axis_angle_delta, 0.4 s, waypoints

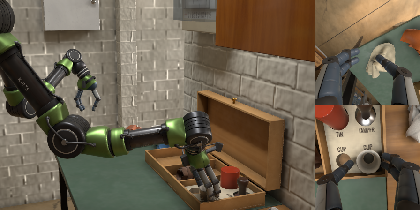R 655 -377 63, 31 0 -95, -1 -100 0, 64, tips 0 -42 145, 12 41 147, -12 39 147. L 476 468 141, 0 0 -100, 83 -56 0, 38, tips 0 28 145, 12 -27 146, -12 -27 146. Base. Camera 109 -1396 586, 35 91 -23, 93 -36 0

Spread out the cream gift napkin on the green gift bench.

right position: -0.1 -0.1 1.4; gripper: 6.9; index: 0.0 0.0 0.0; middle: 0.0 0.9 0.0
left position: 0.4 -0.3 -0.7; rotation: -0.45 -0.50 -0.74 5.7; gripper: 3.8; thumb: 0.0 0.0 0.0; index: 0.0 0.0 0.0; middle: 0.0 0.0 0.0
base: 0.0 0.0 0.0
